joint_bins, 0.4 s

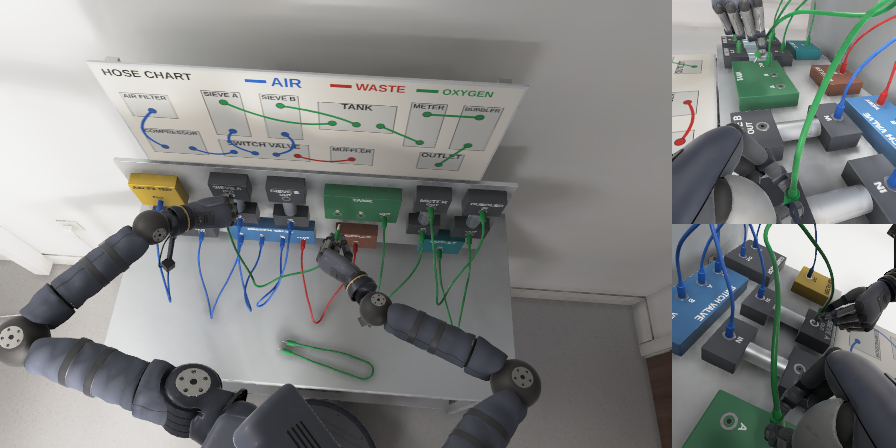R joints 82 19 -94 109 10 -32 -4, 536 158 332, 90 35 -28, -36 93 0, 0, tips 17 36 124, 16 58 125, 7 45 63, -10 43 56, -22 42 51. L joints 55 106 -56 119 115 -29 -81, 481 430 358, 70 25 -67, -35 94 -1, 1, tips 16 -35 124, 17 -57 125, 6 -45 62, -11 -43 56, -22 -42 51. Torso joints 815. Base. Camera 116 -62 1442, 37 20 -91, 46 -89 -1

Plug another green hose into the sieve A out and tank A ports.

128 127 128 126 128 129 128 0 127 128 129 128 128 128 128 128 128 128 128 128 128 128 128 127 118 130 116 128 122 124 1 128 128 128 128 128 128 128 128 128 128 128 128 128 128 128 128 128 128 128
